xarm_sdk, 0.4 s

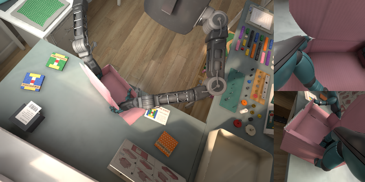R 504 -192 823, 3 4 -100, 36 93 5, 13, tips 15 36 122, 21 63 124, 4 65 125, -12 71 121. L 555 16 825, -34 -66 -67, -94 22 26, 96, tips 15 36 106, 21 -130 107, 4 -130 108, -13 -131 104. Base. Camera 831 167 1814, -36 -8 -93, -53 84 13
right.set_servo_cartesian([504.4, -191.9, 823.1, 177.1, 0.6, 159.1])
right.set_gripper_position(113)
right.move_thumb(15.2, 36.4, 122.2)
right.move_index(20.9, 63.3, 124.3)
right.move_middle(3.7, 65.0, 125.0)
right.move_ring(-11.9, 71.4, 120.9)
left.set_servo_cartesian([554.6, 15.8, 825.3, 158.8, -44.3, -88.2])
left.set_gripper_position(850)
left.move_thumb(15.0, 36.1, 106.4)
left.move_index(20.8, -130.3, 107.1)
left.move_middle(3.8, -130.5, 107.9)
left.move_ring(-12.8, -131.0, 104.3)
base.move(0.0, 0.0, 0.0)

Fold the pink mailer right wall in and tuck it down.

right.set_servo_cartesian([504.0, -193.0, 823.1, 174.6, 0.9, 159.2])
right.set_gripper_position(0)
right.move_thumb(17.4, 54.3, 115.8)
right.move_index(20.2, 53.5, 121.1)
right.move_middle(4.2, 56.2, 122.0)
right.move_ring(-11.9, 68.0, 120.9)
left.set_servo_cartesian([553.6, 15.1, 824.7, 158.8, -44.3, -88.3])
left.move_thumb(14.5, 36.3, 106.4)
left.move_index(21.4, -130.0, 107.5)
left.move_ring(-12.8, -130.9, 104.4)
base.move(0.1, 0.0, 0.0)
